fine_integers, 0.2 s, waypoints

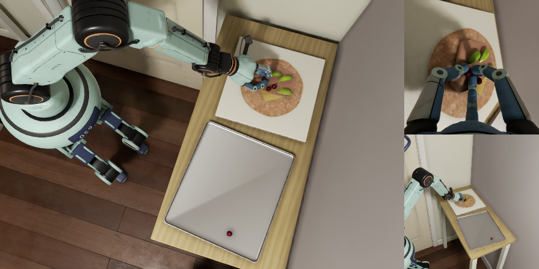R 471 457 37, 59 49 -64, 80 -47 37, 10, tips 0 -15 147, 7 4 145, -12 9 147. Base. Camera 567 -29 1036, -15 20 -97, 82 58 0
47055,45693,3668,-22837,-15756,-12913,962,0,-1507,14691,740,421,14485,-1183,896,14678,0,0,0

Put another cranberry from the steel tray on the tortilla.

47464,45558,5413,-22843,-15762,-12905,3154,0,-2507,14686,2096,1232,14667,-2157,1240,14676,-1,47,-1
